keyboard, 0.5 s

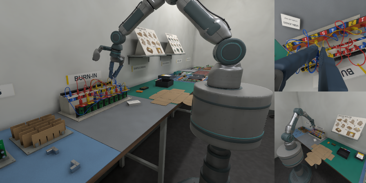R -171 166 979, -23 97 11, -91 -18 -37, 9. Base. Camera 1177, 0 27 96, 100 0 0

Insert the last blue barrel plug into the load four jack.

> a47 f30 w84 i10 q2 j2 x9
